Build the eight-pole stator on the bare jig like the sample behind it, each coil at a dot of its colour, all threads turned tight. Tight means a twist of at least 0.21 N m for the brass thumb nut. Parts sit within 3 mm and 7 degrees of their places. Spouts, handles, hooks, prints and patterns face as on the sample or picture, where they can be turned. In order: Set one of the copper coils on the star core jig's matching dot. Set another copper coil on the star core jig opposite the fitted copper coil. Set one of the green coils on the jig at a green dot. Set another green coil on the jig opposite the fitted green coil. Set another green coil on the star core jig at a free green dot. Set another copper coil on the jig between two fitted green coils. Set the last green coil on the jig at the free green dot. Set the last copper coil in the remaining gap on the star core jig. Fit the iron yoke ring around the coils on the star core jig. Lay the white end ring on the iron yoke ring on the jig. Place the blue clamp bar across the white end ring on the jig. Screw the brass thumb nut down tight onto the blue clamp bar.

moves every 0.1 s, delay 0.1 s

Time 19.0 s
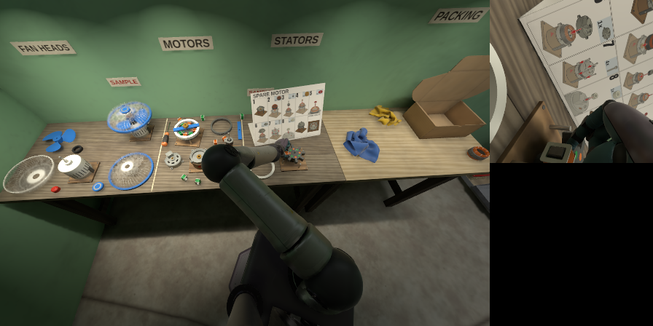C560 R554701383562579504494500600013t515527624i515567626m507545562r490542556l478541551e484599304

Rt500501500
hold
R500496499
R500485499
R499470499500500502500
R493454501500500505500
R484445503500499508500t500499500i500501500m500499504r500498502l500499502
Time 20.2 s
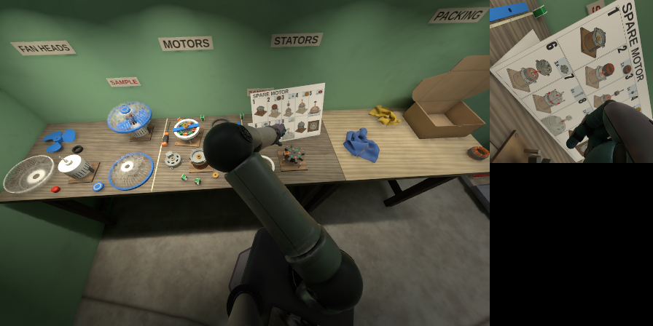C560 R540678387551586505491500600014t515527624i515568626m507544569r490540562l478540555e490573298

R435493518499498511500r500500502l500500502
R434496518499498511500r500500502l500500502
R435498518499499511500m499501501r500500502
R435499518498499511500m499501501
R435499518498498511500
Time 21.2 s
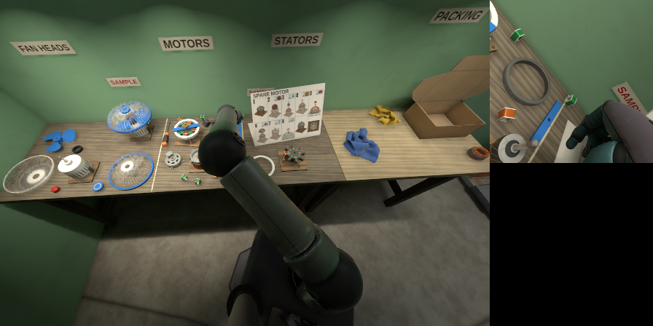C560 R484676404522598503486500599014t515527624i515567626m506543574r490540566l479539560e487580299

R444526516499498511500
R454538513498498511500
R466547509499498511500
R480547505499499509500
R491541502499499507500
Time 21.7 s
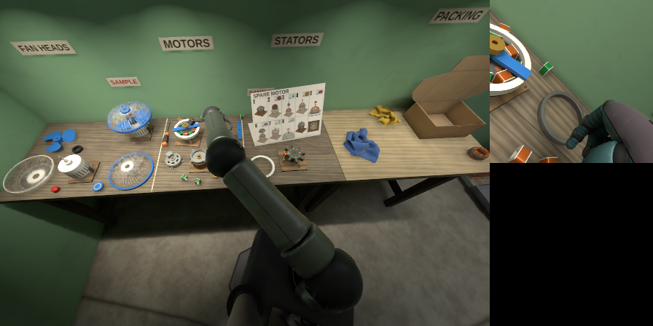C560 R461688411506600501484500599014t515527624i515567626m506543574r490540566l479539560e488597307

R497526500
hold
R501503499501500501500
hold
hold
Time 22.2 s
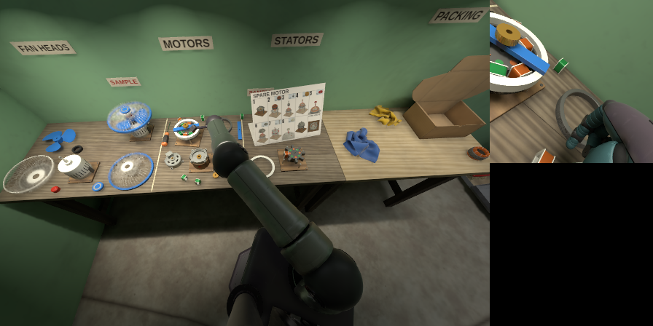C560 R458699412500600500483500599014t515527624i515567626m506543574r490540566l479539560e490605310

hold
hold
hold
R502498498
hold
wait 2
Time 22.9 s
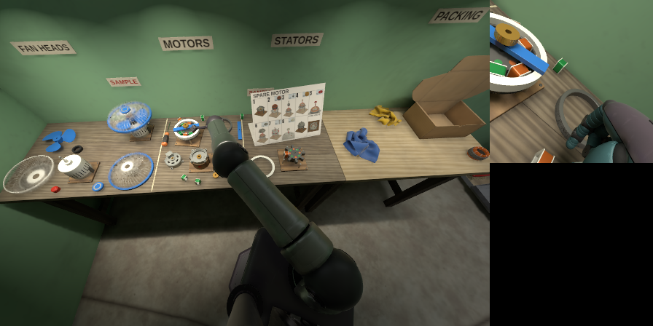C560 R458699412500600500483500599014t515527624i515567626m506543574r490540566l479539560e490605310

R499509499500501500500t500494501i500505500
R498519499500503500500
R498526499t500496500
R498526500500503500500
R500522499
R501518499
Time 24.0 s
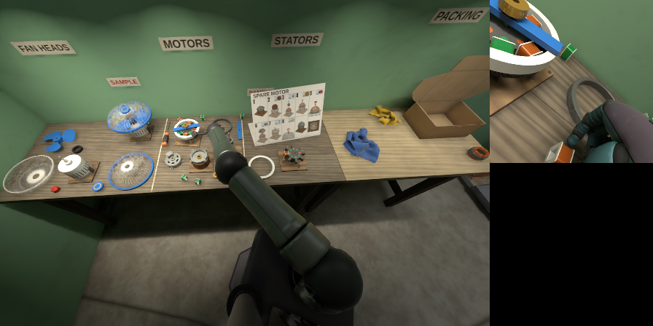C560 R457711412500600500487500599021t515522624i515572626m506543574r490540566l479539560e490617311

Rt500512500i500488500
Rt500505499i500495499m500500499l500500499
Rt500504500i500495499m500501500l501500500
Rt500501500i500496499
Rt501507499i501491499m500500499r500500499l500500499
Rt501512497i502487497m500500497r500500497l500500497
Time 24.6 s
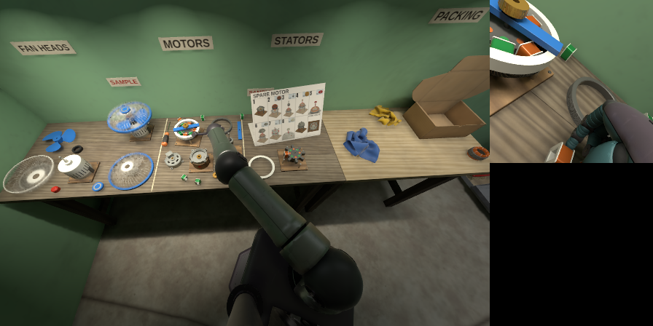C560 R457711412500600500487500599013t515527624i515566625m506544574r490540566l479539560e490617311

R501491498t501514496i502486496
R501477498m500500497r500500497l501500497e495485496
R501459498m500500497r500500497
R502444498m500500497l501501498
R505434498500501500500m500500497r500500497l500500498
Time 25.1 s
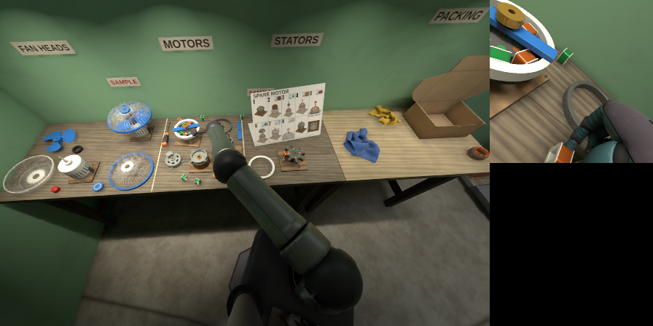C560 R457706412500600500487500599010t515529624i516564625m506544570r490540562l479539556e488612310

R508430497
R514430496m500500497r500501497l500500498
R522433494
R535445491500501500500m500500497l500501498
R550463488
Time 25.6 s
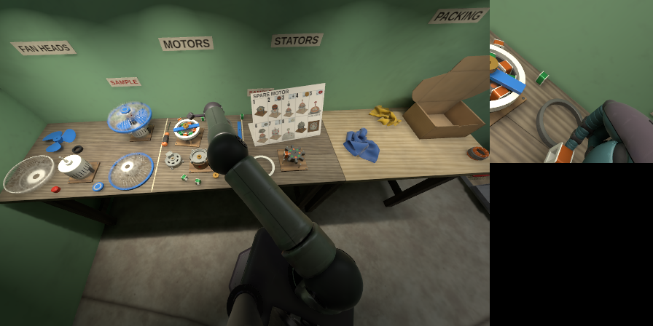C560 R461678411500600500488500599011t515529624i516564625m506544566r490541558l479540553e489590306

R561481486m500501498r500501499l500501499
R567492485500501500500
R569497485
R569499484r499501499l500501499e540470504
R569499484
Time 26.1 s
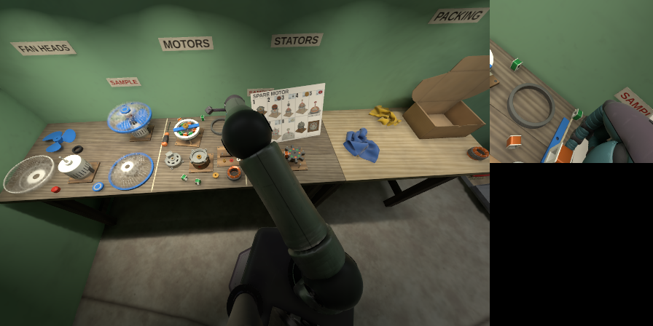C560 R486669406500600500489500599011t515529624i515564625m506545563r490542557l478541551e502570304

R570499484500501500500
R570498484
R570499484
R570499484499501500500
R570499484
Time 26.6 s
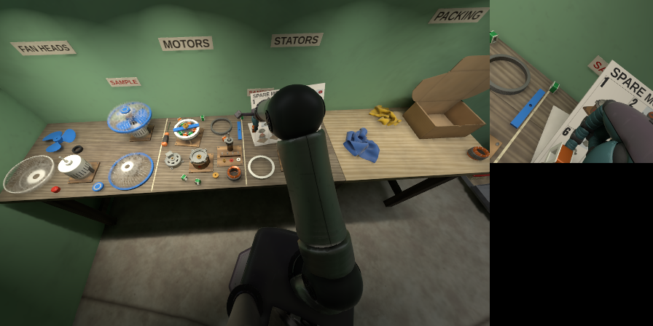C560 R515669400500600500490499600011t515529624i515564625m506545563r490542556l478542551e523558306

R570498485
R570498485500501500500
R570499484
R569499484
R570499484
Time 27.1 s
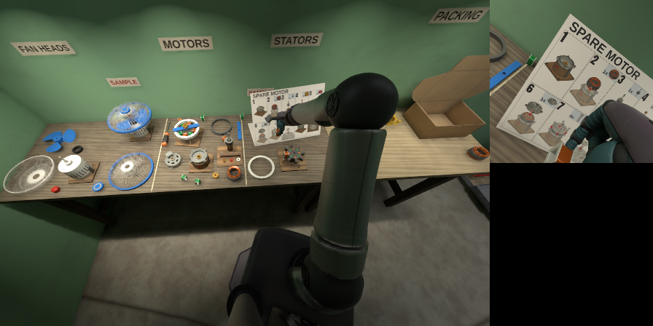C560 R544669393500600500491500600011t515529624i515564625m506545563r490542556l478542551e549554304

R570499484500501500500
R569503485
R566509485
R558523487500501500500
R545541490
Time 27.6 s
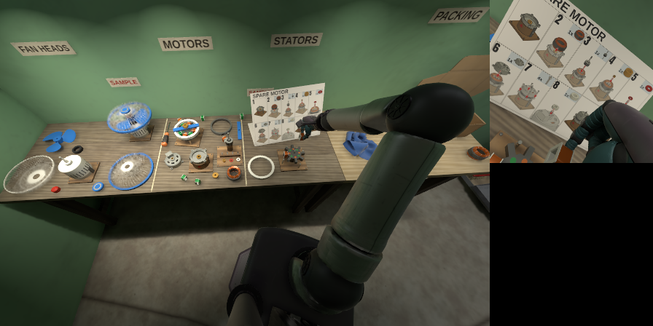C560 R573670387500600500492500600011t515529624i515564625m506545563r490542556l478542551e574555298

R530556493
R517563495501501500500
R508560497501501500500
R503551498
R501536498
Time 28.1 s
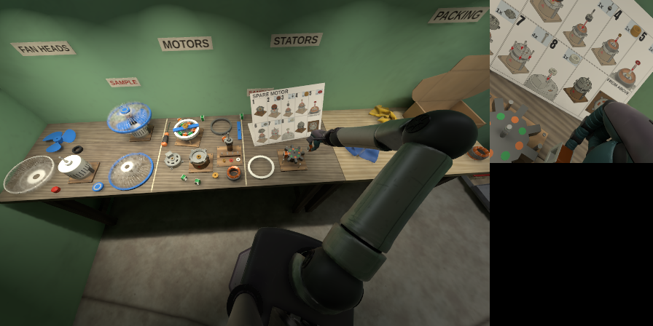C560 R585692384500600500493500600011t515529624i515564625m506545563r490542556l478542551e591571301

R500520498
hold
R500501499
hold
hold
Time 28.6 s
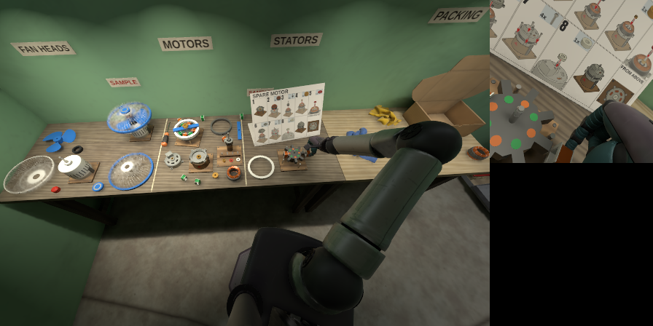C560 R586701384500600500494500600011t515529624i515564625m506545563r490542556l478542551e595579303

hold
hold
R499499499
R499500500
hold
hold
R500499499
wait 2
R498499499500501500500
R496499499500502500500
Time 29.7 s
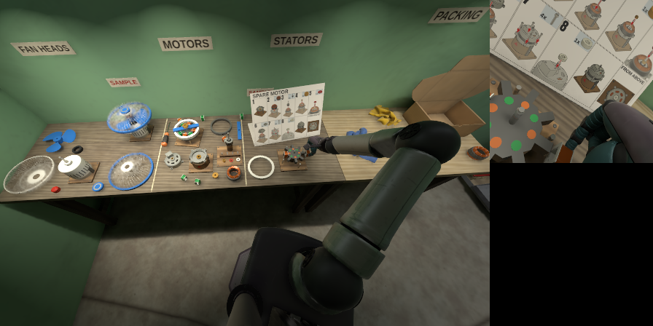C560 R585701384500600500494500600011t515529624i515564625m506545563r490542556l478542551e595579303

R493499499
R491499499
R489499499
R488499498
R488499498
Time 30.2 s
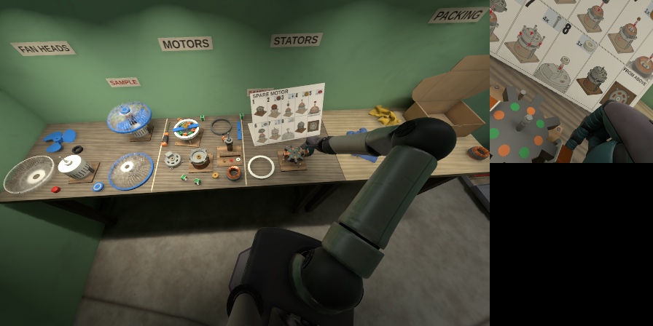C560 R582701384500600500496500600011t515529624i515564625m506545563r490542556l478542551e593578305

R488499498
R490499498
R493499498
R496499498
hold
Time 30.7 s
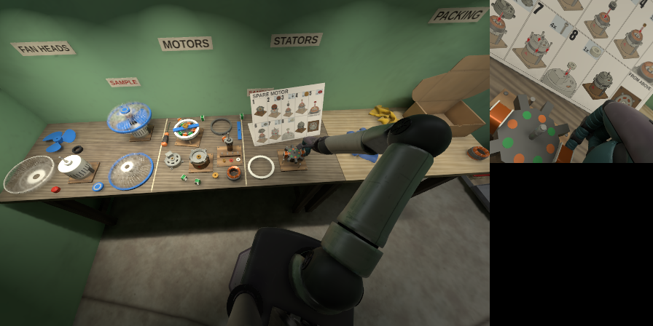C560 R578701384500600500496500600011t515529624i515564625m506545563r490542556l478542551e590577306

hold
Rt502507499i501493499
Rt501500500i500499500
Rt500498500i500502500
R499499499t500498500
hold
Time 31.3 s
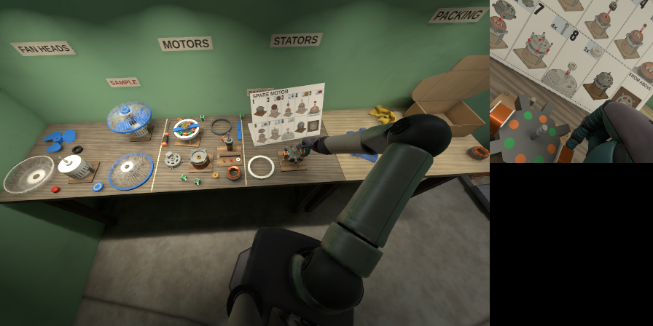C560 R578701384500600500496500600014t515527624i515567626m506545563r490542556l478542551e590577306

hold
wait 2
R500491499
R499477499
R490465499500502500500t500501500
R475458500500504500500i500501500m500499502r500499502l500499501
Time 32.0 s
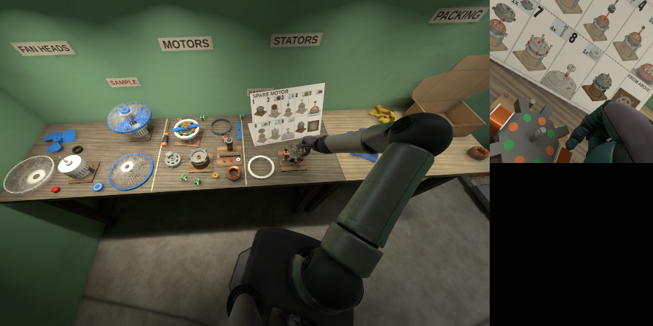C560 R578699384500600500496500600014t514527624i515567626m506545563r490542556l478542551e589575305

R457464500500506500500t501500500m500499505r500497503
R442477500500506500500m500498507r500499506l501498505
R434490499500506500500m500500505r500499504l501499503
R430497498500507500500i500499500m500501504r500500503l501499506e425489513
R429498497500507500500m500501503r500500502e420493509
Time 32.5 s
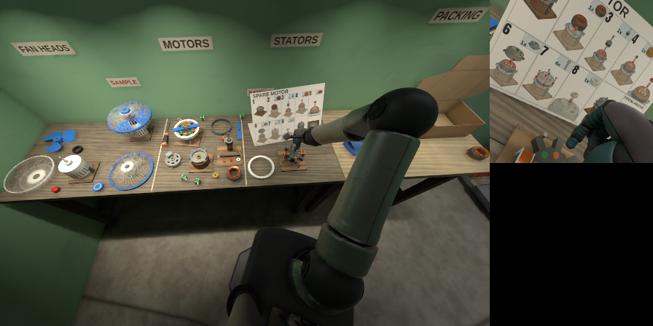C560 R560686384500600500503500600014t515527624i515568626m506543569r490540561l478540555e567562307

R428499495500507499500r500500502l500499504e415496504
R429498494500506499500m500500502r500500502l500500502e409499497
R429499492500506499500m500500502r500500502e402503489
R433499492500506500500r500500502e399509481
R441500492500506500500
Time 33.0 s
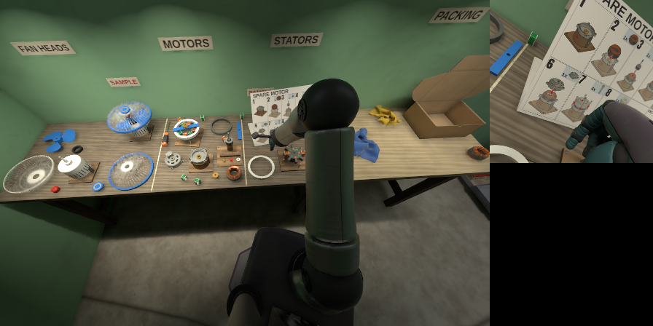C560 R530686383500600500513500599014t515527624i515567626m507544573r490540564l478539559e532559309

R448499493500505500500
R448498492501504500500e393540452
R441496491501505500500e398551441
R435496488501506500500e410560436
R431497485501506499500e422565432
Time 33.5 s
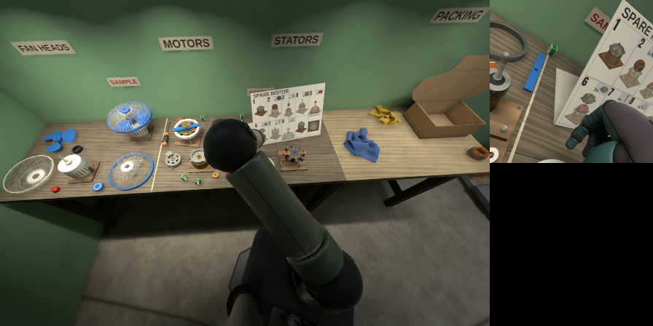C560 R506686381499600499521501598014t515527624i515567626m507544574r490540566l478539560e488571293

R429497483501506499500e440564436
R430498482501507500500e456558441
R431499481501507500500e468555449
R431499480500507500500
R431499479500507500500
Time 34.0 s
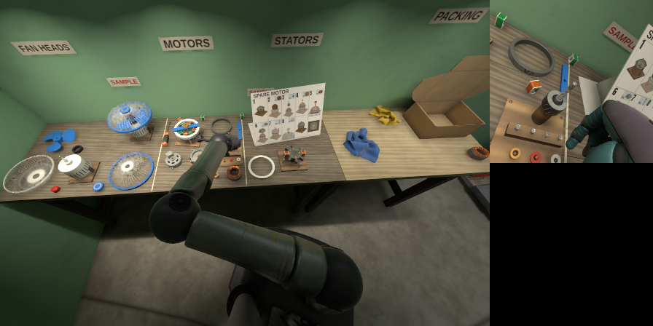C560 R477686375500600500530500596014t515527624i515567626m507544574r490540566l478539560e463596268

R432499478500507500500
R433500477500507500500
R434500476500507501500e496530482
R434500474500507501500
R434500473500507501500
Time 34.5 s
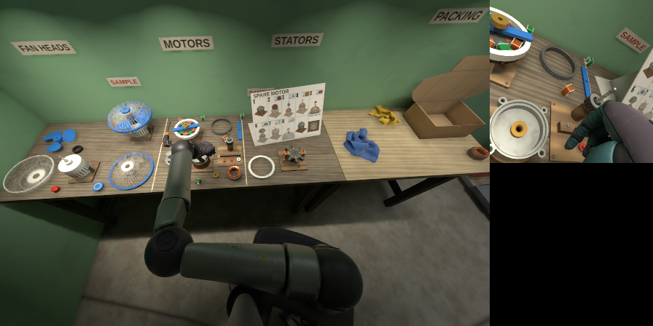C560 R448686366500600500539500592014t515527624i515567626m507544574r490540566l478539560e458611256

R437505474500507500500
R443516476500506500500
R456528481500506500500
R473535487
R488532494500503501500
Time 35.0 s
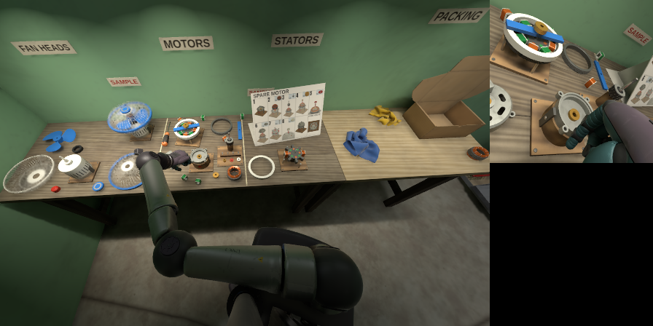C560 R422690356501600500548500588014t515527624i515567626m507544574r490540566l478539560e458621257

R496520497
hold
hold
hold
hold
hold
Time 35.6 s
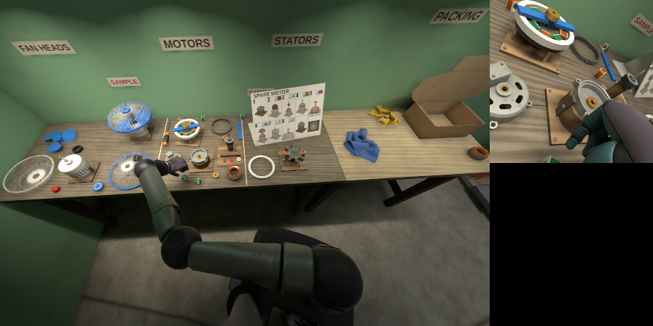C560 R418699355500600500550500587014t515527624i515567626m507544574r490540566l478539560e459627260

R502499500
hold
R502499500
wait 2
R502509499500498500500t500495500i500505500
R502519498500496500500e502514500
R503526498500495500500e502518501
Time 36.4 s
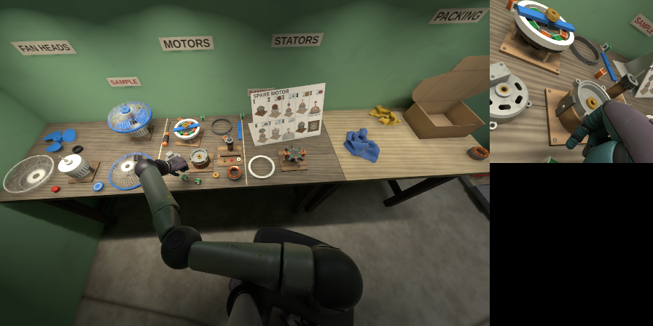C560 R419699355500600500549500587015t515526624i515568626m507544574r490540566l478539560e459627260

R502526498500496500500t500498500e503518502
R502523499
R501519499
R501511500
hold
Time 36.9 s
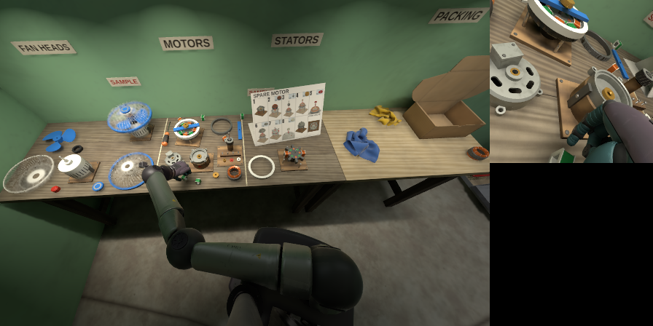C560 R419710354500600500545500589022t515522624i515572626m506544574r490540566l478539560e461633260

R501501499
hold
hold
hold
Rt500512500i500488500
Rt500504500i500495499
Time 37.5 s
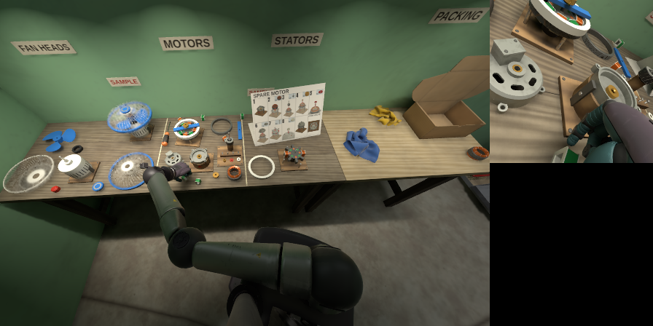C560 R419711354500600500545500589021t515522624i515572626m506544574r490540566l478539560e461634261

Rt500503500i500495499
Rt500502499i500495499
Rt501508498i501490498m500499499r500500499l501500499
Rt501512497i502486497m500500497r500500497l501500497
R502491499t501514497i502486496m500500497
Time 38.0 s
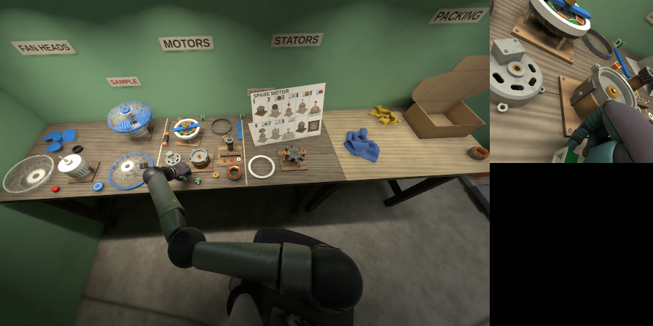C560 R419711354500600500545500589011t515527624i515564625m507544573r490540565l479539559e461634261

R502478500m500500497r500500497l501500497
R505462501m500500497r500500497l501500498
R513449503500502500500m500500497l501500498
R526447507500503500500m500500497r500500497l500500498e494468488
R540452512500503500500e496470487
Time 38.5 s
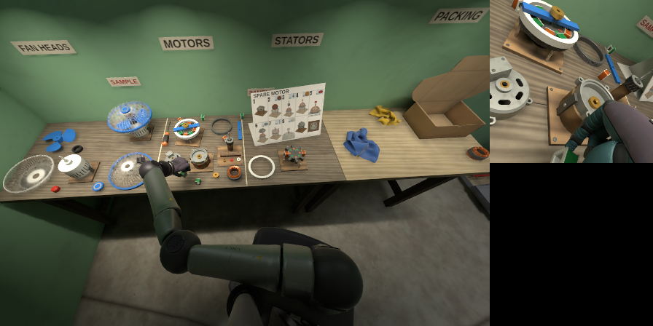C560 R421699355500600500546500589011t515528624i515563625m507544568r490540561l479539555e459627258

R552463516500503500500m500500497r500501497l500500498e497477491
R559475519500503500500
R564485520500504499500m500500497l500501498
R566492521
R567496521500504500500m500501498r500501499l500501499
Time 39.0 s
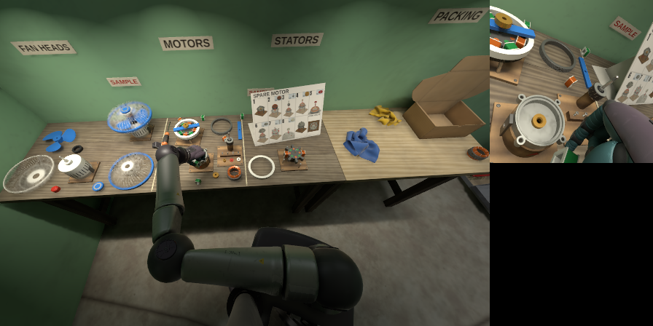C560 R444686362500600500550500586011t515528624i515563625m507544564r490540557l479540552e458616254

R567498521e502490516
R566499520500504500500e503492517
R566499520r499502499l500501499
R566500520501504500500
R567499521
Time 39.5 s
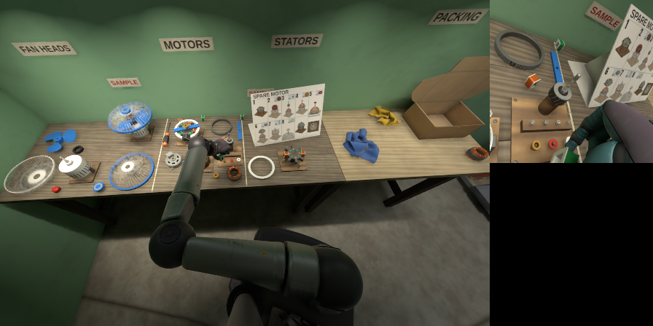C560 R471687371500600499554501584011t515528624i515563625m507545563r490542556l478541551e459611260

R567499521500504500500
R567499521e512490535
R566499521500503499500e514491536
R566499520501504499500e517489538
R566498520501504500500e520487540
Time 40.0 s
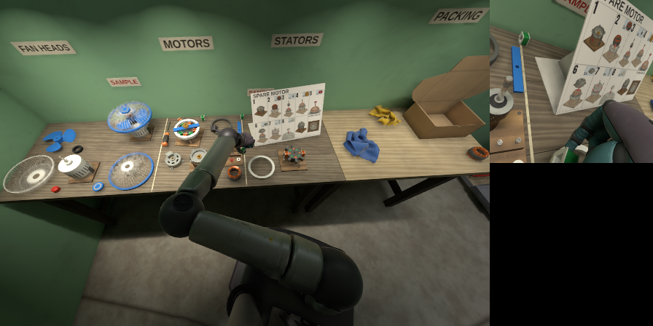C560 R499686380500600500558500581011t515528624i515563625m507545563r490543556l478542551e463605274

R567499520500504500500e523489542
R567499520500503500500e526491543
R567500520500503500500
R566502520501503500500
R565505520501503500500
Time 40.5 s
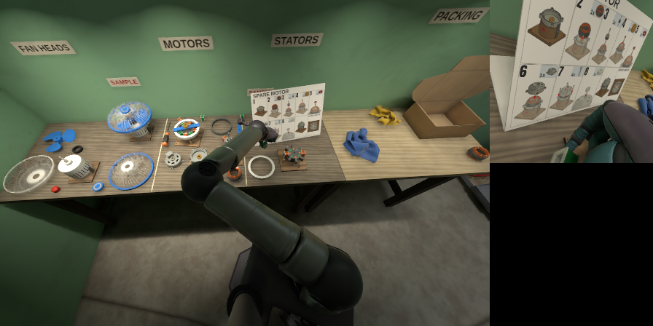C560 R527686389500600499562500578011t515528624i515563625m507545563r490543556l478542551e474599292

R562513519501504500500
R556523517e534514538
R543531512500503500500
R525535506
R511529501
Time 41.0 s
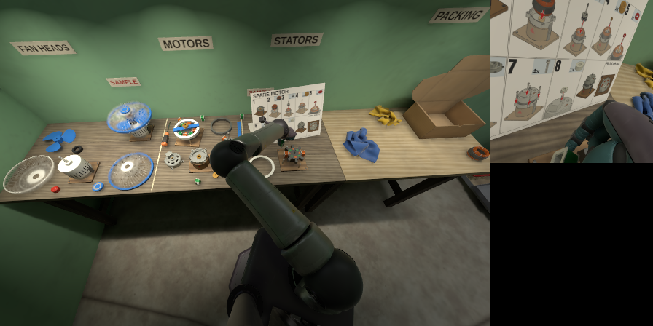C560 R550695396500600499566500575011t515528624i515563625m507545563r490543556l478542551e488601309

R503517499
hold
hold
hold
R502499499
R504499498
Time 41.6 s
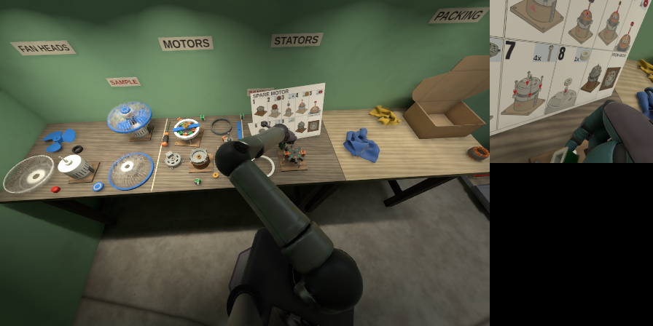C560 R552701397500600500566500575011t515528624i515563625m507545563r490543556l478542551e491606312

R506499496t500513497
R508499493
R509499491
R510499490
R510499491
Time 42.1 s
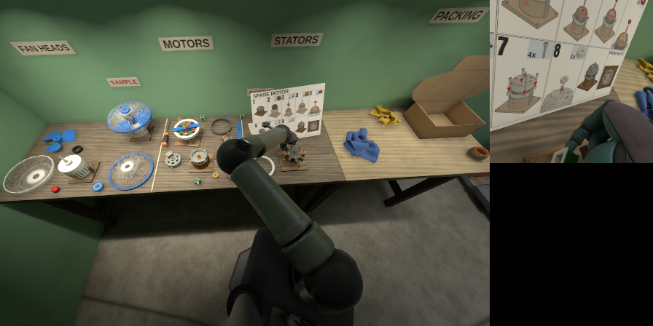C560 R554701395500600500566500575012t514527625i515563625m507545563r490543556l478542551e492603312

R509499492
R508499493
R506499494
R504499496
hold
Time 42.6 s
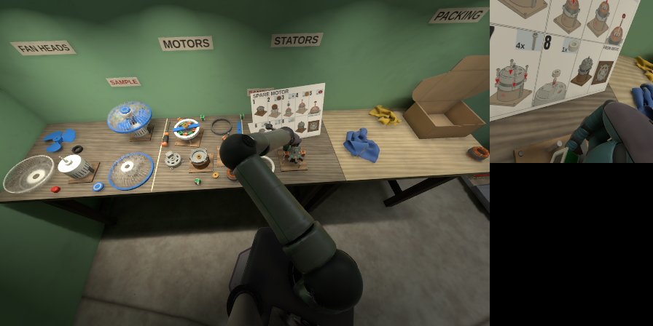C560 R557701392500600500566500575012t514527625i515563625m507545563r490543556l478542551e495600313

hold
hold
hold
hold
R501500497
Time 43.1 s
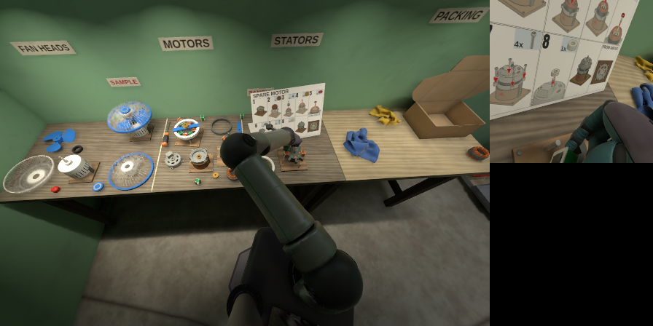C560 R558701392500600500566500575012t515527625i515563625m507545563r490543556l478542551e495599313

hold
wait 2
Rt500506498i501493498
R501499498t499500500i500499500
Rt500498500i500502500
Rt500497500i500502500
